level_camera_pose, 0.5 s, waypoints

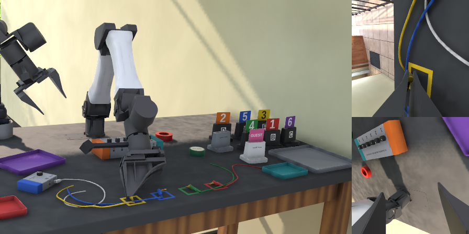R -327 290 1318, 55 80 23, -71 60 -37, 75. L -73 415 1006, 25 66 -71, -21 75 62, 7. Camera 434, 2 22 97, 100 -8 0
R418572580555580523429560463075 L482604502525566429479575562007

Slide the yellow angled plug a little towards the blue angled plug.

R418572579 L482605504527555421483583552002
